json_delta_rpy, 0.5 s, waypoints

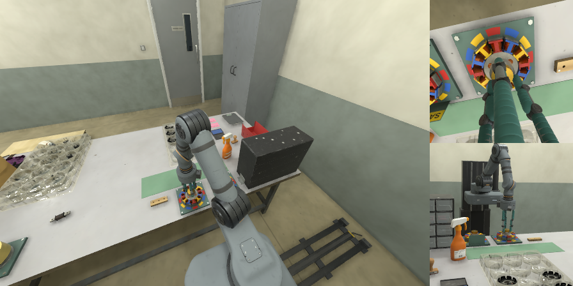R 501 96 74, 0 -1 -100, -52 85 -1, 41. Base. Camera 19 138 820, 71 -28 -64, -37 -93 0

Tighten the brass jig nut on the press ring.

{"arm": {"position": {"x": 0.0, "y": 0.0, "z": 0.2}, "rotation": {"roll": 0.0, "pitch": 0.0, "yaw": 0.2}, "grip": 0.44}}
